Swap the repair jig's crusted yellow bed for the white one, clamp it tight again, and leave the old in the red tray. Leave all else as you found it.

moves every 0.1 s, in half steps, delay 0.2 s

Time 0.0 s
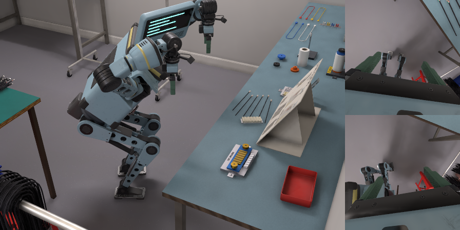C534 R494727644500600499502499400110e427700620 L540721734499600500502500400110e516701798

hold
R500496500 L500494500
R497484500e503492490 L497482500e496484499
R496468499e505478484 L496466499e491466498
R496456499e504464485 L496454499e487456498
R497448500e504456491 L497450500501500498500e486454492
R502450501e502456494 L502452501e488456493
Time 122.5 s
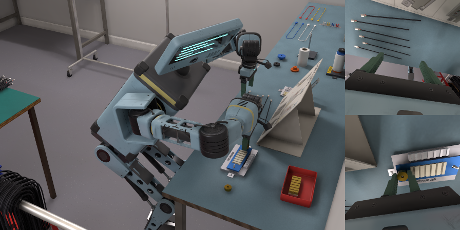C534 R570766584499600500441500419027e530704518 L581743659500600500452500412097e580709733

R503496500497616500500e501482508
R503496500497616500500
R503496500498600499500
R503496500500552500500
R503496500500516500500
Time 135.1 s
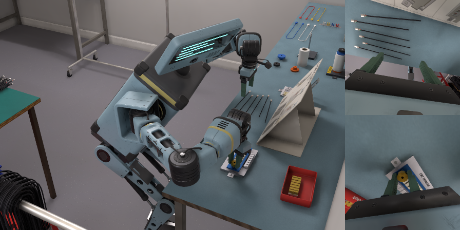C534 R555765554500600499436500577027e504715496 L581743659499600500452500412097e580709733

hold
R501502498499548502500
R501502498499598502500
R501502498500614500500e497496498
R501502498498616499500
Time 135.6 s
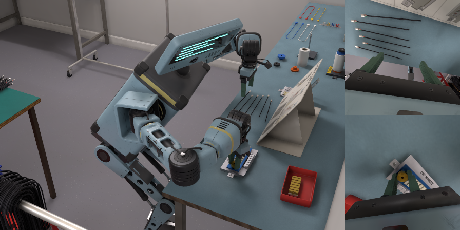C534 R555765554500600500468500595027e504716496 L581743659500600500452500412097e580709733

R501502498497616500500e498492499
R501502498497618500500
R501502498497616500500
R501502498497616500500e500492500
R501502498497616500500
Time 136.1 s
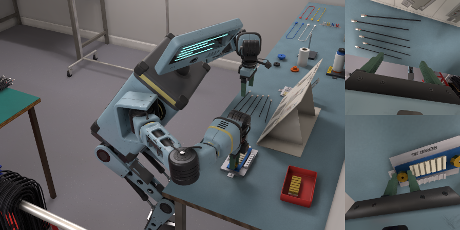C534 R555765554500600500570500571027e504714496 L581743659500600500452500412097e580709733

R500502497497616500500
R500502497499614502500e500496500
R500502497499616502500
R500500497499616502500e502492504
R500500497499616502500
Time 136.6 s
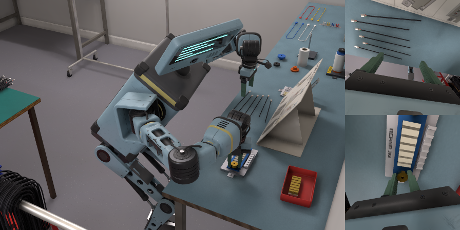C534 R555765554500600500595500470027e504713495 L581743659499600500452500412097e581710733

R500500497499614502500e500494500
R500500497499616502500
R500500497499616502500e500494500
R500500497499616502500
R498500499499616502500e502488504
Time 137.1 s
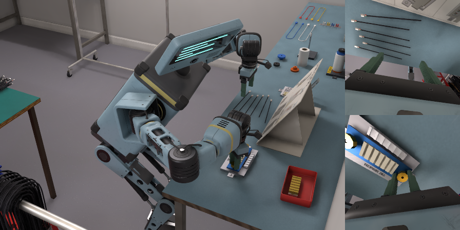C534 R555765554500600500515500401027e504711496 L581743659500600500452500412097e581710733

R498500499499618502500
R498500499499616502500
R498500499499614502500e500494500
R500500500499616502500
R500500500499616502500
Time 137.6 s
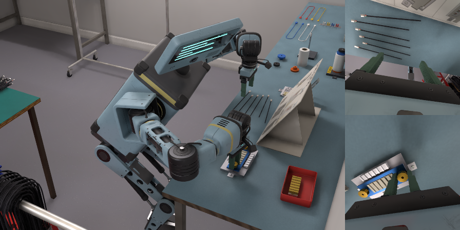C534 R555766554500600500419500442027e503709496 L581743659499600500452500412097e580710733

R500500500499616502500e504486505
R500500500499608502500
R500500500499566502500
R500500500499522502500
hold
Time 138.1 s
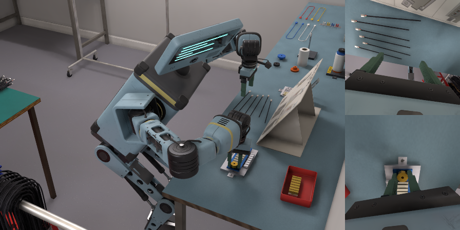C534 R555766554500600500405500532027e503707496 L581743659500600500452500412097e580709733

hold
R500498500500454500513
R500498500502406501500
R500498500502390501500e502502501
R500500500500388500500
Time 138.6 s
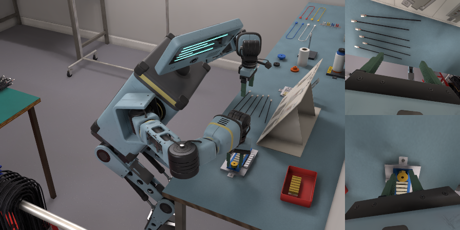C534 R555765554500600500400500499040e504709496 L581743659500600500452500412097e580709733

R500500500500388500500
R500502500502388501500e502504501
R500500500502388501500
R500500500500390500500
R500502500500390500500
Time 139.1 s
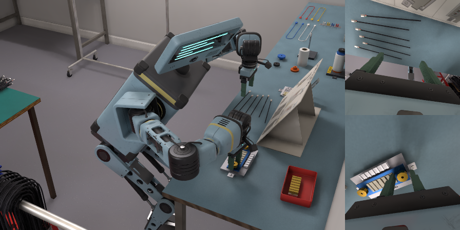C534 R555765554500600500453499412040e504709496 L581743659500600500452500412097e580708733

R500500500503390500500e500502500
R500500500503388500500
R500498500500388500500
R500498500500388500500e503502502
R500502500500388500500
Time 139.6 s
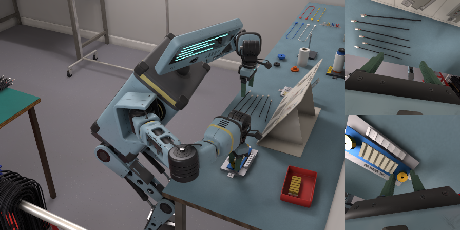C534 R555765554500600500554500416040e504712496 L581743659500600500452500412097e580709733

R500502500501388498500
R500500500502388501500e502502501
R498500499502388501500
R500500500501390498500
R500502500501388498500
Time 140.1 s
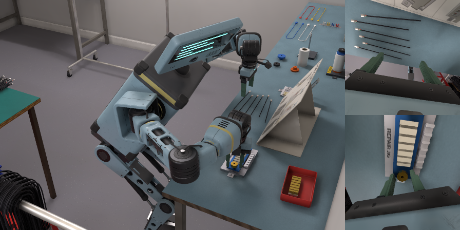C534 R555765554499600500600501508040e504713496 L581743659500600500452500412097e580709733

R500500500500390500500e501502498
R500500500500388500500
R500498500502388501500e502502501
R500498500502388501500
R500502500501390498500
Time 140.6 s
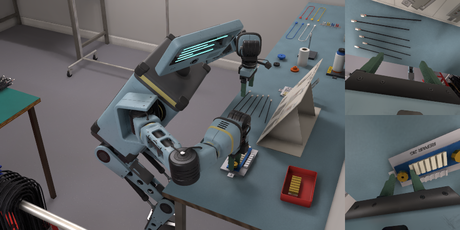C534 R555765554499600500541501591040e504714496 L581743659500600500452500412097e580709733

R500502500501394498460e498502499
R500500500500466500500
R500498500500556500500
R500500500500602500500
R500500500497612500500e502492501
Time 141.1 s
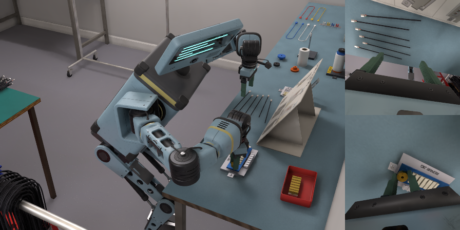C534 R555765554500600500498500600027e504715496 L581743659500600500452500412097e580709733

R500500500497612500500
R500500500500612500500
R500500500499612502500e500494500
R500500500497612500500
R500498500497610500500
